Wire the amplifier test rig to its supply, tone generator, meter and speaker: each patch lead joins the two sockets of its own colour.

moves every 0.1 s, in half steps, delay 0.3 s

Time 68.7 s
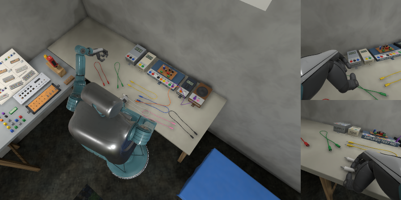C563 R423880443463586534568500573009t517530606i518565607m506544574e486839369 L397813506544587477453500412009t517470606i518436608m506457574e350819444

Rt500503500i501495500
Ri501495500
Rt500502500i501495500
Rt500498500i499500500
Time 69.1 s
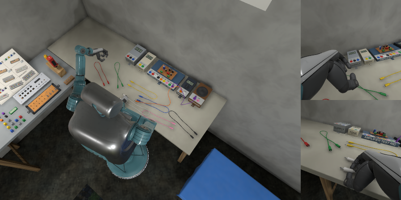C563 R423880443463586534568500573003t518534606i518560608m506544574e486839369 L397813506544587477453500412009t517470606i518436608m506457574e350819444

Rt500500499i500499499m500500498
Rt500502498i500498498m500500497
R502502499t500503499m500500497
R502496499m500500497
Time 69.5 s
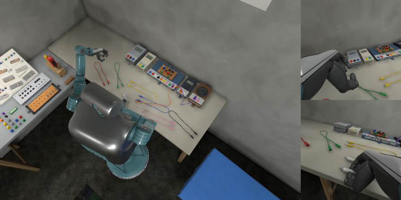C563 R423880443463586534568500574002t518533606i519558607m506544574e486839369 L397813506544587477453500412009t517470606i518436608m506457574e350819444

R500490500i501497500m500500497
R500486500t500501500i500498500m500500497
R500480500m500500497
R500476500
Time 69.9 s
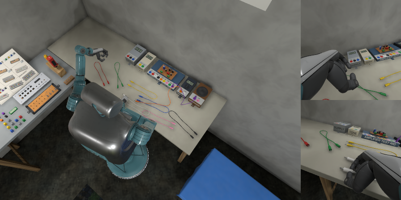C563 R423880443463587533568501574001t518534606i519557607m506544570e486839369 L397813506544587477453500412009t517470606i518436608m506457574e350819444

R500470500e505492512
R500468500m500500501
R500478500
R500490500
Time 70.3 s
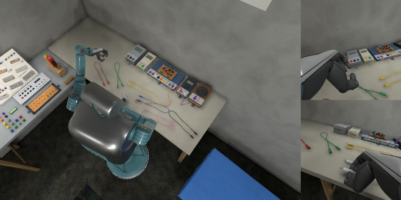C563 R423876443463587533568501573001t518534606i518557607m506544567e486839370 L397813506544587477453500412009t517470606i518436608m506457574e350819444

hold
hold
R515476502499498496500t500502499
R532454504496498493500t500505498i501496498m500500499
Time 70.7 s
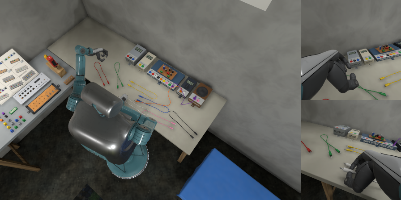C563 R423872443463587534568501573001t518534606i518557607m506544568e487838371 L397813506544587477453500412009t517470606i518436608m506457574e350819444

R562448504494496487500t500506497i501494497m500500498
R588458503493496482500m500500497e562476513
R602466501490496479500t500507497i501493497m500500497e573472511
R605472499489496478500m500501498e571470505
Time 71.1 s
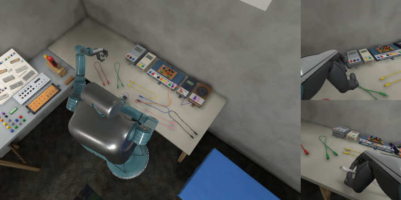C563 R428866443466588532567499574001t518535606i519557607m506544567e489837373 L397813506544587477453500412009t517470606i518436608m506457574e350819444

R604476494488494474500t501507497m500501498e568468499
R603478490486494472500e567466495
R603478484486494472500e566466493
R602480480485494471500e565466489
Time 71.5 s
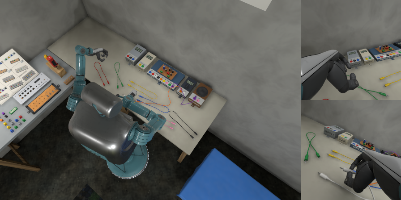C563 R450859443479595524564495577001t518535606i519556607m506544564e503831374 L397813506544587477453500412009t517470606i518436608m506457574e350819444

R600482474485494468500e561464484
R596482470485494468500e558462481
R594482465484492469500
R596484464484492469500
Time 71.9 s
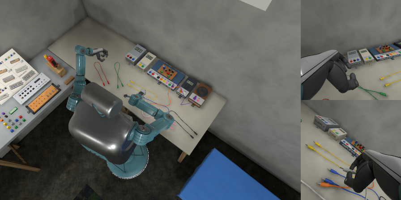C563 R472855438498599514559490580001t518535606i519556608m506545563e517824372 L397813506544587477453500412009t517470606i518436608m506457574e350819444

R595484462484492466500
R592486459484494466500e549460468
R592484462484494466500
R593484464484494466500
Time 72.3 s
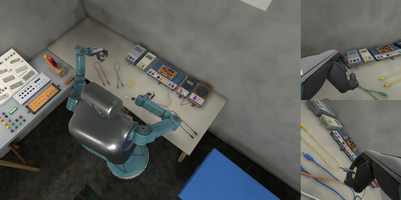C563 R493851431521598503551486585001t518535606i519556608m506545563e529816367 L397813506544587477453500412009t517470606i518436608m506457574e350819444

R597484468484492466500
R599484477485492468500
R600482493485494468500e532456467
R599482509486494469500
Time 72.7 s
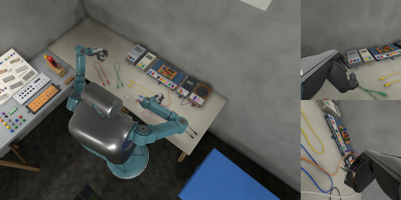C563 R517847421547588493542485590001t518535606i519556608m506545563e541806357 L397813506544587477453500412009t517470606i518436608m506457574e350819444

R596480533485494471500
R589482553486494472500t500508496
R577484570488494474500t501510495i502492496
R570486580488494474500t501511494i502490495e488486547
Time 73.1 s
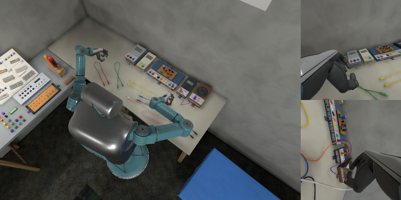C563 R536843421563576488535486593001t518535606i519556608m506545563e546800352 L397813506544587477453500412009t517470606i518436608m506457574e350819444

R564492588489494475500t501513493i502489493e482488555
R560498593492494478500t501514492i502487492e475496562
R555516593491494481500t501515491i502486491e467506563
R548532585494494484500e460514561
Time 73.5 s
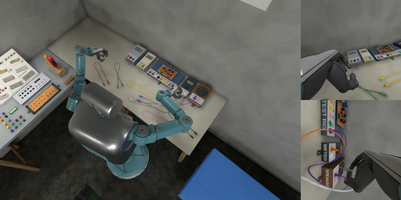C563 R555839438579559483528490595000t518535606i519556608m506545563e544796361 L397813506544587477453500412009t517470606i518436608m506457574e350819444

R528558553e465526542
R509576519500498497500t501516491i503485490e470534521
R498574501
R496556501t501514493i503486492
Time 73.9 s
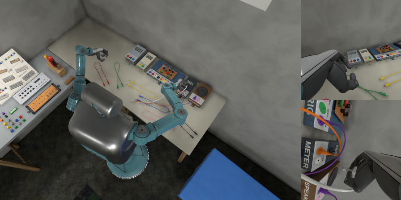C563 R565845454585549482525492596000t518535606i519556608m506545563e537798373 L397813506544587477453500412009t517470606i518436608m506457574e350819444

R496532501t501509495i502490495m500500499
Rt500507496i501493496
hold
hold
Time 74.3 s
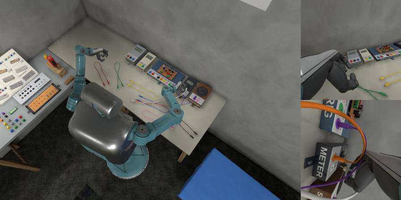C563 R565856455586549483524491597000t518536606i519556608m506545563e533803374 L397813506544587477453500412009t517470606i518436608m506457574e350819444

hold
R499508496495496491500
R496516493488494484500
R492514488491494487500
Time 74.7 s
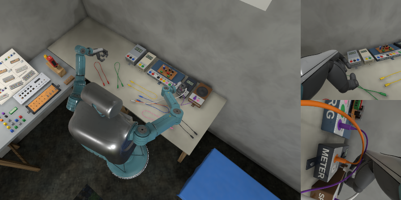C563 R565857455585549483524491597000t518535606i519556608m506545562e533804374 L397813506544587477453500412009t517470606i518436608m506457574e350819444

R490506485
R492500488
R495500494
hold
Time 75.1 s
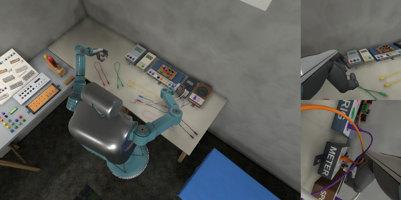C563 R564859453590541484520494598000t518535606i519556608m506545562e532806374 L397813506544587477453500412009t517470606i518436608m506457574e350819444

R499502498
hold
hold
hold
R500502500
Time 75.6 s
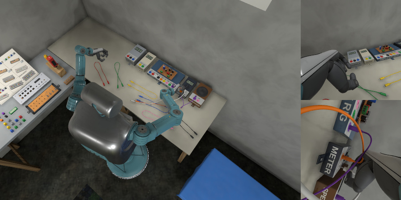C563 R563859452590541484520494598000t518535606i519556608m506545562e533806373 L397813506544587477453500412009t517470606i518436608m506457574e350819444

R500506500
R500512500
R500514500
hold
R500506500i502492496m500500501
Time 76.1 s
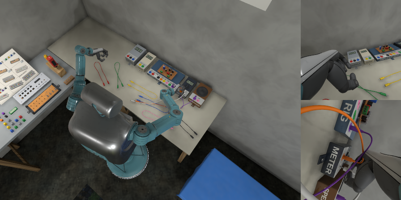C563 R563860452590541484520494598000t518535606i519556608m506545562e532806373 L397813506544587477453500412009t517470606i518436608m506457574e350819444

Rt501510496i502490495
Rt501511495i502489494
Rt502515492i503485491
R498506501t504522485i505479484m500500501
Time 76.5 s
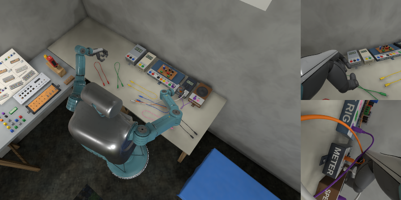C563 R563861452590541484520494598000t518535606i519556608m506545562e532807373 L397813506544587477453500412009t517470606i518436608m506457574e350819444

R498508501t504527480i506475479
R497512500
R497514500m500500499
R496518498t505527480
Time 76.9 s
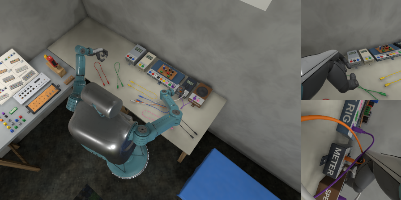C563 R563861452590541484520494598000t517536606i519556608m506545563e532807374 L397813506544587477453500412009t517470606i518436608m506457574e350819444

R495524497
R495530497498500501500i507474478
R496532495
R496526495
